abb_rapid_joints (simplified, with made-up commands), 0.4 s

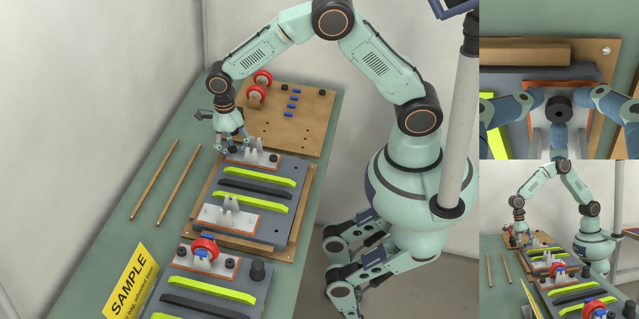R joints 2 30 94 2 55 128, 478 -11 54, -14 3 -99, -66 -75 7, 32, tips 0 -24 146, 20 12 147, -21 12 147. Torso joints 234. Base. Camera 384 1141 1074, 5 -73 -68, -100 -7 1
MoveAbsJ [2.0,29.8,93.5,2.1,54.9,128.4], v10, fine, tool0;
g_MoveTo 32.0;
Set_thumb [0.0,-24.0,146.5];
Set_index [20.5,12.0,146.7];
Set_middle [-21.2,11.8,146.8];
Set_torso [234.0];
Set_base [0.0,0.0,0.0];

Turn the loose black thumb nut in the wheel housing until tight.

MoveAbsJ [1.8,29.6,93.8,1.8,54.8,74.9], v10, fine, tool0;
g_MoveTo 32.1;
Set_thumb [0.0,-23.8,146.5];
Set_index [21.0,12.1,146.6];
Set_middle [-20.6,12.2,147.5];
Set_base [0.0,0.1,0.0];
